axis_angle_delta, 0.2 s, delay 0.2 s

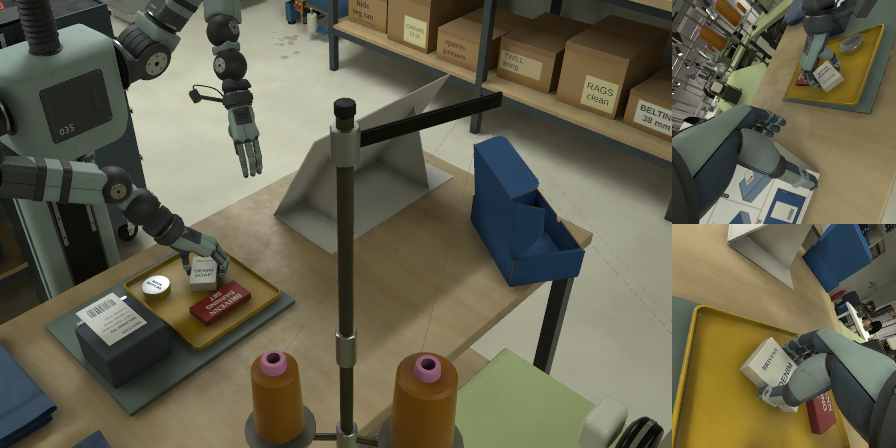R 505 3 851, -1 1 -100, 69 72 0, 48, tips 13 9 104, 18 69 105, 4 69 105, -11 70 102. L 420 197 984, -1 1 -100, -88 47 1, 77, tips 12 6 105, 18 -84 105, 3 -84 105, -11 -85 102. Base. Camera 1447 -605 1808, -54 57 -61, 73 68 -1

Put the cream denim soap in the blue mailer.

right position: 2.0 -0.7 3.2; rotation: 0.00 0.00 -1.00 10.4; gripper: 3.3; thumb: 0.0 1.2 -0.1; index: 0.0 -0.7 -0.1; middle: 0.0 -0.4 0.0; ring: 0.0 -0.1 0.0
left gripper: 7.7; thumb: 0.0 0.0 0.0; index: 0.0 0.0 0.0; middle: 0.0 0.0 0.0; ring: 0.0 0.0 0.0
base: 0.0 0.0 0.0
